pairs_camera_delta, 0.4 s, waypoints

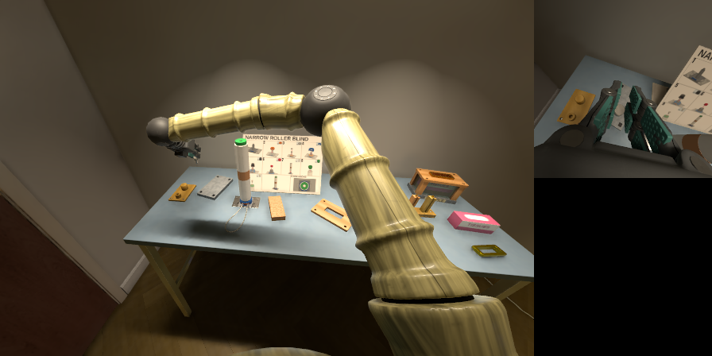R -319 -115 785, 3 12 99, 100 4 -3, 16. Head -11 34. Camera 610, 0 -83 -56

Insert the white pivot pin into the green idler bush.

position x=+121 y=-83 z=-76 rotation rx=-0.3 ry=-3.7 rz=-2.4 grip=-6
